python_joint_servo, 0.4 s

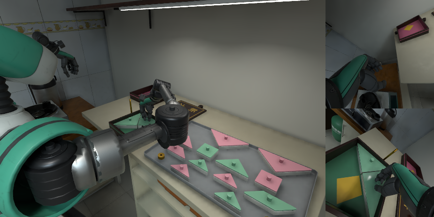R joints 98 26 -89 68 110 -59 -42, 614 -17 43, 1 -1 -100, 21 98 -1, 7, tips 15 35 125, 24 56 126, 6 57 126, -10 42 58, -21 41 52. L joints 77 72 -30 99 69 -94 25, 533 425 245, 1 -1 -100, -99 -16 -1, 36, tips 15 -22 125, 21 -72 126, 4 -73 125, -12 -73 122, -27 -75 109. Torso joints 187. Base. Camera -50 -548 529, 75 49 -46, 53 -85 -3
right.servo_j([1.716, 0.445, -1.548, 1.189, 1.922, -1.038, -0.729])
right.gripper.move(0.007)
right.move_thumb(0.015, 0.035, 0.125)
right.move_index(0.024, 0.056, 0.126)
right.move_middle(0.006, 0.057, 0.126)
right.move_ring(-0.010, 0.042, 0.058)
right.move_little(-0.021, 0.041, 0.052)
left.servo_j([1.349, 1.255, -0.528, 1.722, 1.208, -1.639, 0.435])
left.gripper.move(0.036)
left.move_thumb(0.015, -0.022, 0.125)
left.move_index(0.021, -0.072, 0.126)
left.move_middle(0.004, -0.073, 0.125)
left.move_ring(-0.012, -0.073, 0.122)
left.move_little(-0.027, -0.075, 0.109)
torso.move(0.187)
base.move(0.000, 0.000, 0.000)

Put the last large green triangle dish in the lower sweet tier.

right.servo_j([1.713, 0.447, -1.547, 1.190, 1.923, -1.034, -0.727])
right.gripper.move(0.019)
right.move_thumb(0.015, 0.029, 0.125)
right.move_index(0.024, 0.064, 0.126)
right.move_middle(0.006, 0.063, 0.126)
right.move_ring(-0.010, 0.042, 0.060)
right.move_little(-0.021, 0.041, 0.054)
left.servo_j([1.350, 1.254, -0.528, 1.722, 1.208, -1.639, 0.435])
left.move_thumb(0.015, -0.022, 0.124)
